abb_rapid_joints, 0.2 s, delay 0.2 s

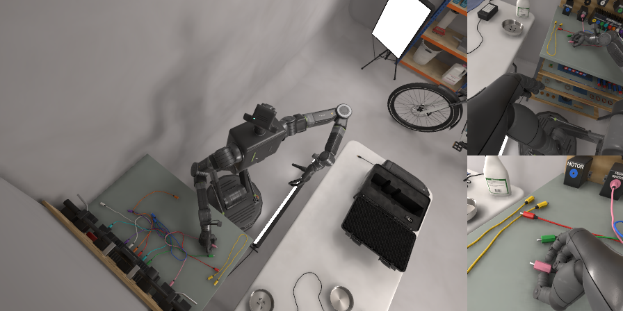R joints -25 12 32 117 24 -53 45, 323 -443 -3, 44 30 -85, 56 -83 0, 9, tips 17 30 106, 18 64 107, 6 43 75, -10 40 66, -21 39 60. L joints -54 108 47 133 132 -45 16, 235 135 258, -63 -41 -66, -71 65 27, 96, tips 15 12 123, 21 -106 124, 4 -106 125, -13 -107 122, -28 -104 102. Torso joints 394. Base. Camera 539 -696 1720, -35 35 -87, 53 84 13
T_ROB_R: MoveAbsJ [-24.6,12.2,32.0,116.9,24.1,-52.6,44.7], vmax, fine, tool0;
T_ROB_R: g_MoveTo 9.4;
T_ROB_R: Set_thumb [17.4,29.5,106.1];
T_ROB_R: Set_index [17.8,64.5,107.3];
T_ROB_R: Set_middle [6.4,43.3,74.6];
T_ROB_R: Set_ring [-9.8,40.3,66.1];
T_ROB_R: Set_little [-21.3,39.2,59.6];
T_ROB_L: MoveAbsJ [-53.9,108.4,47.2,133.3,132.2,-44.7,15.8], vmax, fine, tool0;
T_ROB_L: g_MoveTo 96.0;
T_ROB_L: Set_thumb [15.0,12.0,123.1];
T_ROB_L: Set_index [21.1,-105.7,124.2];
T_ROB_L: Set_middle [4.0,-106.2,125.3];
T_ROB_L: Set_ring [-12.5,-106.9,121.5];
T_ROB_L: Set_little [-28.1,-104.4,102.2];
Set_torso [393.7];
Set_base [0.0,0.0,0.0];

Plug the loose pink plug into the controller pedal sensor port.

T_ROB_R: MoveAbsJ [-24.6,12.1,32.0,116.9,24.0,-52.6,44.7], vmax, fine, tool0;
T_ROB_R: g_MoveTo 5.3;
T_ROB_R: Set_thumb [17.4,34.5,106.1];
T_ROB_R: Set_index [17.8,60.5,107.3];
T_ROB_R: Set_middle [6.4,43.3,74.7];
T_ROB_R: Set_ring [-9.7,40.4,65.8];
T_ROB_R: Set_little [-20.6,39.3,60.0];
